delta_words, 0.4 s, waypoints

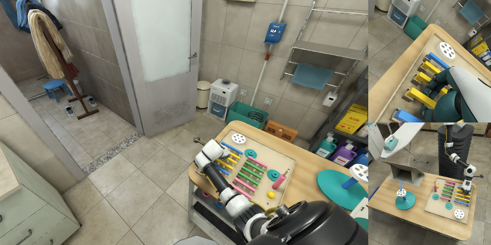R 179 747 528, 0 100 0, 64 0 77, 20, tips 15 29 124, 24 64 125, 6 64 125, -10 40 66, -22 39 60. Base. Head -30 42. Camera 790, 0 67 74, 100 0 0

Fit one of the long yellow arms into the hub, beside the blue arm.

R right 0 close 9t500504500i500495500m500495500r500500500l500500500
